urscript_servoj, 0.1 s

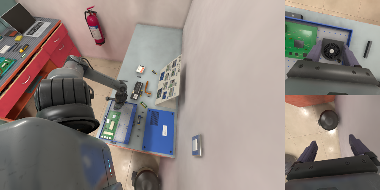R joints -34 60 -43 135 -6 -65 -167, 114 -223 160, 12 4 -99, 87 -49 9, 94. L joints -21 60 -29 90 -55 -40 58, 101 490 32, -29 18 -94, 51 86 0, 60. Torso joints 647. Base. Head 70 63. Camera 181 60 960, 15 43 -89, 94 -33 0
servoj([-0.5997, 1.0437, -0.7434, 2.3550, -0.0982, -1.1360, -2.9153]) # right
rq_move(0) # right
servoj([-0.3740, 1.0504, -0.5123, 1.5669, -0.9607, -0.6930, 1.0081]) # left
rq_move(91) # left
set_torso([0.647])
set_base([0.000, 0.000, 0.0000])
set_head([1.2296, 1.0960])

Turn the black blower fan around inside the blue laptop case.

servoj([-0.6004, 1.0449, -0.7426, 2.3554, -0.0988, -1.1353, -2.9143]) # right
servoj([-0.3670, 1.0420, -0.5163, 1.5556, -0.9604, -0.6961, 1.0014]) # left
rq_move(50) # left
set_base([0.000, 0.000, 0.0002])
set_head([1.2281, 1.0958])
